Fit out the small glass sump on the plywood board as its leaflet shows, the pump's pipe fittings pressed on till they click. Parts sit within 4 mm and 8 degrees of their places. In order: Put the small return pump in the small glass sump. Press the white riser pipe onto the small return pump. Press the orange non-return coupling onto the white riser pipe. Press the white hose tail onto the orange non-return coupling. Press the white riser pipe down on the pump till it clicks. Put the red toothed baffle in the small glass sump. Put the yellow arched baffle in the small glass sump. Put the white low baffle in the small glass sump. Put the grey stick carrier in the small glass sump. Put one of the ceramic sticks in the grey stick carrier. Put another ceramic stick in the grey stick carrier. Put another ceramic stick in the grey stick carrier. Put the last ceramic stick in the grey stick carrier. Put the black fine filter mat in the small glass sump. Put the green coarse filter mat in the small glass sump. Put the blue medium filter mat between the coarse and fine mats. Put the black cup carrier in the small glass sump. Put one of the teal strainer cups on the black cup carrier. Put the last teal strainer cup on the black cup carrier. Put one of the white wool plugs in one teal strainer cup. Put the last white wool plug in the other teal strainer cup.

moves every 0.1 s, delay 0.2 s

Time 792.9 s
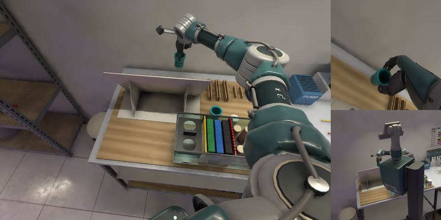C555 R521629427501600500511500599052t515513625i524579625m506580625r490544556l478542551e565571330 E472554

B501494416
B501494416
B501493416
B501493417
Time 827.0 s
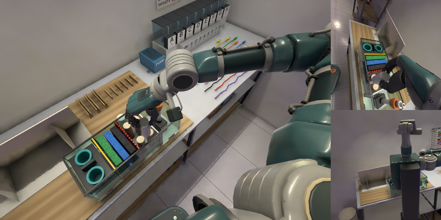C554 R480611315500600501400500495025t515526624i524565625m506567625r490543556l478542551e583548323 E472554

R448503479500494501500e442498525
R448503482500494501500
R447502484500495500500
R446503487500495500500
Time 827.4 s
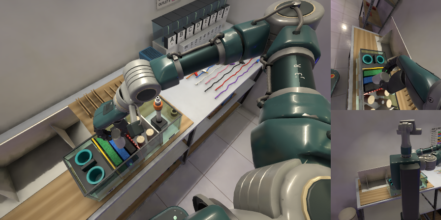C554 R458613306500600500401500486025t515527624i524565625m506567625r490543556l478542551e558546335 E472554

R447505490500495501500e444503505
R452509493501496501500
R461514495501497501500
R474518497
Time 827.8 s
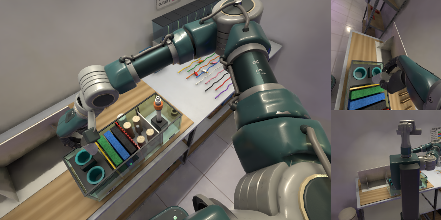C554 R439615302501600500402501480024t515527624i524565625m506566625r490543556l478542551e539547337 E472554

R486519498500499501500
R495516499
R498510499
R499505499
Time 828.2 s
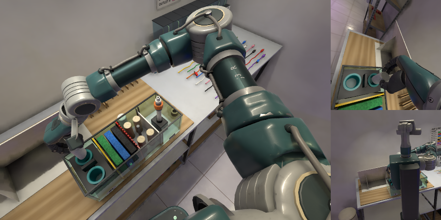C554 R429623301500600500403500477024t515527624i524565625m506566625r490543556l478542551e526553337 E472554

R499503499
hold
hold
hold
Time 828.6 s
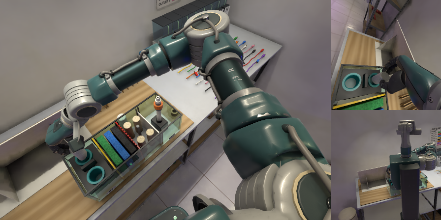C554 R429624301500600500403500477024t515527624i524565625m506566625r490543556l478542551e526554337 E472554

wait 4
R500500498
hold
hold
hold
R500500499t500510498
hold
hold
hold
R499501498500498500500
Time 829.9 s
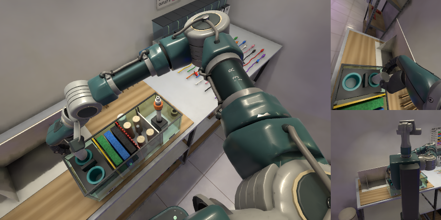C554 R429624301500600500403500477024t515527624i524565625m506566625r490543556l478542551e526554337 E472554

R499501498501497500500
R499501498501496501500
R498502498501494502500
R498504498500493502500
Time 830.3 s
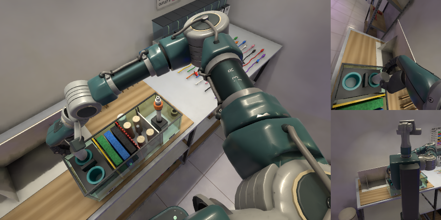C554 R429625301499600501404500473024t515527624i524565625m506566625r490543556l478542551e526554337 E472554

R498506498500494501500e499502500
R499508498501496501500e499502500
R499509499
R500507498
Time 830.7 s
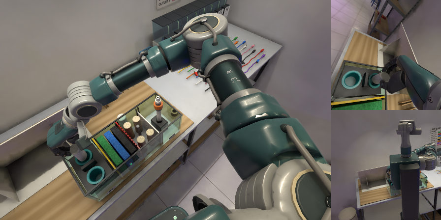C554 R428627301497600501406498465024t515527624i524565625m506566625r490543556l478542551e525556337 E472554

R500505498
R500506498
R500509499
R500517499
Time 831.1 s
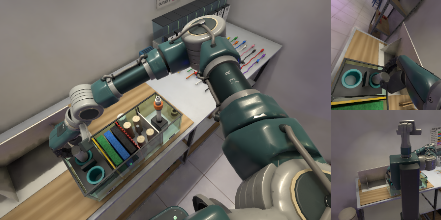C554 R428630301497600502406498465024t515527624i524565625m506566625r490543556l478542551e525557337 E472554

R500525498
R499523498
R499516499
R500509499500500500500
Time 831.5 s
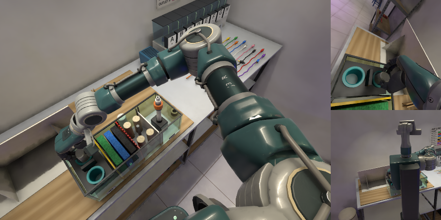C554 R428639301497600502406498465024t515527624i524565625m506566625r490543556l478542551e524563336 E472554

R500505499
hold
R500501498
R500501498
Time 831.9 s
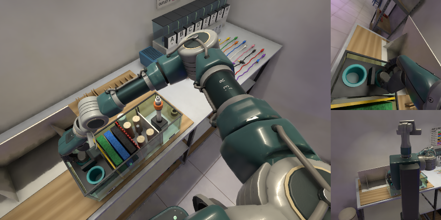C554 R428641301497600502406498465024t515527624i524565625m506566625r490543556l478542551e524564336 E472554

hold
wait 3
Rt501505499i499497499m500497499
Rt499500500i500499500m500499500
Rt500499500i500501500m500501500
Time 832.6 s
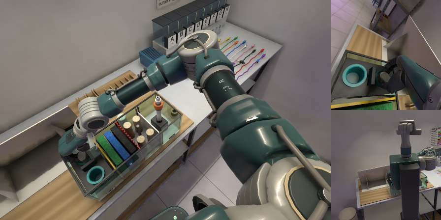C554 R428642301497600502406498465025t515526624i524565625m506566625r490543556l478542551e524565336 E472554

Rt500499500i500502500m500502500
Rt500499500i500503500m500503500
Rt500498500i500503500m500503500
Rt500493500i500508500m500507500r500499504l501498502
